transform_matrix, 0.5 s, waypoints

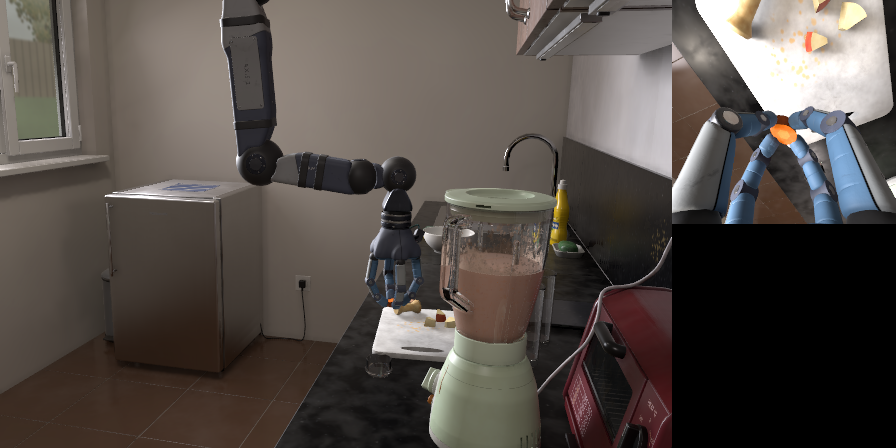R 216 -184 885, 0 0 -100, -48 -88 0, 25, tips 0 -22 146, 19 0 146, 0 19 146, -19 0 146. Base. Camera -566 -1031 1271, 59 78 -20, 80 -60 1
matrix: 0.880 -0.476 0.000 0.216 -0.476 -0.880 -0.004 -0.184 0.001 0.004 -1.000 0.885; gripper: 0.025; thumb: 0.000 -0.022 0.146; index: 0.019 0.000 0.146; middle: 0.000 0.019 0.146; ring: -0.019 0.000 0.146
base: 0.000 0.000 0.000

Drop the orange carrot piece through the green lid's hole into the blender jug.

matrix: 0.858 -0.514 0.015 0.213 -0.514 -0.858 -0.007 -0.190 0.016 -0.002 -1.000 0.964; gripper: 0.010; thumb: 0.000 -0.014 0.143; index: 0.008 0.000 0.140; middle: -0.001 0.009 0.141; ring: -0.006 0.000 0.141
